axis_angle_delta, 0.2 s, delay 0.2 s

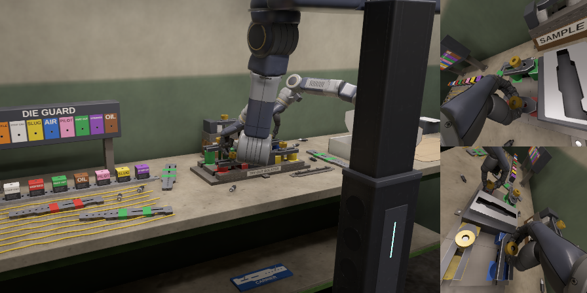R 559 -120 113, 0 0 -100, 31 95 -1, 23, tips 14 29 124, 24 67 125, 6 66 125, -10 40 64, -21 39 58. L 454 107 94, -1 0 -100, -84 -55 1, 23, tips 16 -28 124, 24 -65 125, 6 -66 125, -10 -40 63, -21 -39 57. Base. Camera -778 804 518, 85 -45 -27, -46 -89 1

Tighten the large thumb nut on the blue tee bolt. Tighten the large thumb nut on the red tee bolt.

right position: 0.0 0.2 0.1; rotation: 0.00 0.00 -1.00 41.9; gripper: 0.7; thumb: 0.3 1.9 -0.6; index: -0.2 -1.0 -0.3; middle: 0.0 -1.1 -0.4; ring: 0.0 0.0 -0.5; little: 0.1 0.0 -0.3
left position: 0.0 0.1 0.1; rotation: -0.01 0.00 -1.00 44.1; gripper: 0.8; thumb: 0.1 -2.0 -0.6; index: -0.2 1.1 -0.3; middle: 0.0 1.0 -0.4; ring: 0.0 0.0 -0.5; little: 0.0 0.0 -0.3
base: 0.0 0.0 0.0
